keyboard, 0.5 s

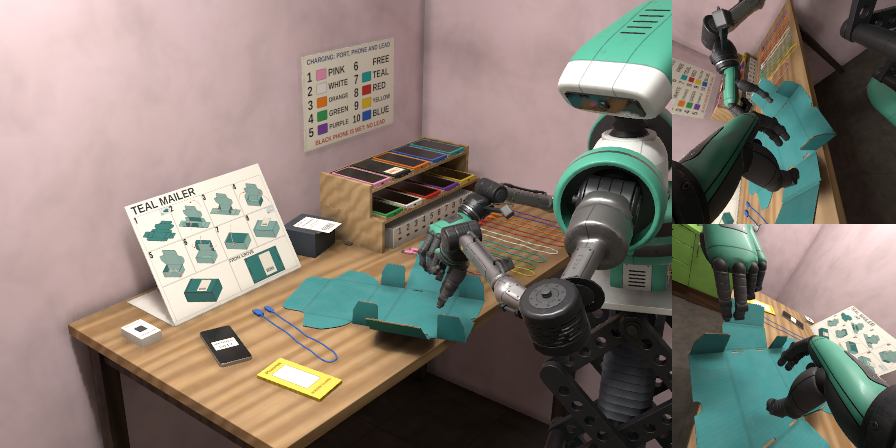R 228 812 1700, -22 96 -18, -88 -27 -38, 51, tips 15 8 125, 24 73 125, 6 75 125, -10 40 66, -22 39 60. L 219 798 1533, -31 94 11, -34 0 -94, 44, tips 15 -17 125, 24 -77 126, 6 -76 126, -10 -40 66, -21 -39 60. Base. Camera 921, -1 38 93, 100 2 0

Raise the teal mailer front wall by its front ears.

R> d44 r17 w43 i10 q16 j4 x18 thumb 0 9 0 index -1 -4 0 middle 0 -5 0 L> x15 thumb 0 -4 0 index 0 3 0 middle 0 3 0
